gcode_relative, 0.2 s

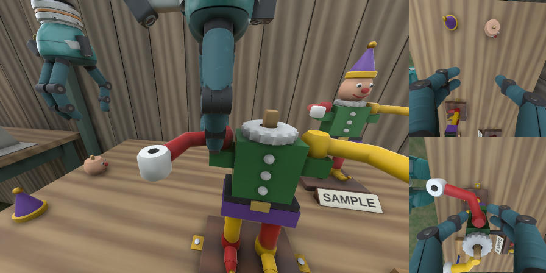R 335 93 1005, 2 1 -100, 93 36 2, 34, tips 0 -25 145, 12 23 146, -12 29 147. L 360 402 1002, 0 0 -100, 97 26 0, 60, tips 0 39 146, 12 -38 147, -12 -38 147. Base. Head 25 22. Camera 192 39 1059, 84 39 -38, 42 -91 0

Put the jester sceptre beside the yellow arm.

T1 G91 G1 X-0.4 Y-2.5 Z23.1 A0.0 B0.0 C0.0 S38.5
T1 M100 (index) 0.0 0.9 0.1
T1 M100 (middle) 0.0 -3.1 0.1
T2 G91 G1 X0.0 Y0.0 Z0.0 A0.0 B0.0 C0.0 S60.8
